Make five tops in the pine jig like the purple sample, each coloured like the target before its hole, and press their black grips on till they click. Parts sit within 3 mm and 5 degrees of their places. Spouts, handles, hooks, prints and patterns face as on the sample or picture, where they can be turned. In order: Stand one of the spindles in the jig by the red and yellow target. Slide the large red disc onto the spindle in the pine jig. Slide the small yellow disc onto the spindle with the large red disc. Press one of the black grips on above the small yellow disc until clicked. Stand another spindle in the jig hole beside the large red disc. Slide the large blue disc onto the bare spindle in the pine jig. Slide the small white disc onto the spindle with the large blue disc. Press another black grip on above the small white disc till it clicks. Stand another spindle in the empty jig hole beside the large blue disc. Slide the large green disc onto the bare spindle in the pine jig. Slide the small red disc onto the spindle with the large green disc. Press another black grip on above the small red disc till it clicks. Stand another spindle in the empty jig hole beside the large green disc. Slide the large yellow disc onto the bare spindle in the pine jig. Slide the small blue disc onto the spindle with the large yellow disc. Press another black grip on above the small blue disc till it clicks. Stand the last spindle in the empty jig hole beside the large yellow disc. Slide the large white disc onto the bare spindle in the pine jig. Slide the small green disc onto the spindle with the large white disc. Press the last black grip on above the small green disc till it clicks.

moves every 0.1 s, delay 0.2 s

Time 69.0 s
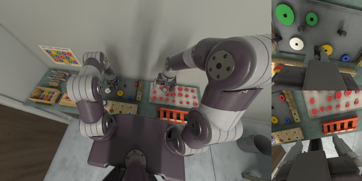C562 R543644329500600500599500484094e549536281 L451703366500600502599500485020e454585330

Re500500500 L475488460e484484478
L475491460
L476493462
L479495465
L483497472
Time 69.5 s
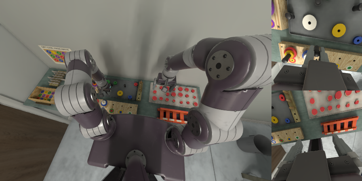C562 R543644329500600500599500484094e549536282 L437696344500600501599500485020e444573317

L488498480
L494499489
hold
hold
hold
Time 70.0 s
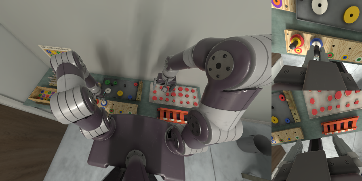C562 R543644329500600500599500484094e549536282 L430694334500600501599500485020e440571313

L500503494
L500507490
L500508491
L500506496
L500506499
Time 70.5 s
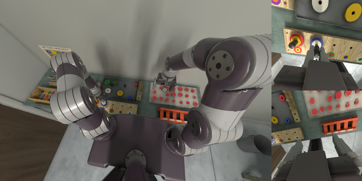C562 R543644329500600500599500484094e549536282 L430696332500600501599500485020e439572312

L500506499
L500508499
L501511499
L501511499
L500510499
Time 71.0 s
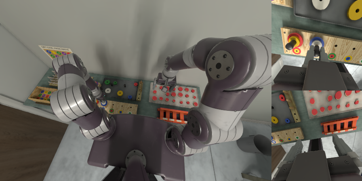C562 R543644329500600500599500484094e549536282 L430700331500600500599500485020e438576314

L501510499
L501511499
L500510499
hold
hold
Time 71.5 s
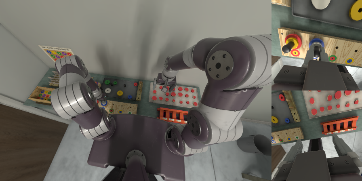C562 R542644329500600500599500484094e548536283 L429704332500600501599501485020e437579317

hold
L500503499
L500499499
L500496499
L500494499
hold
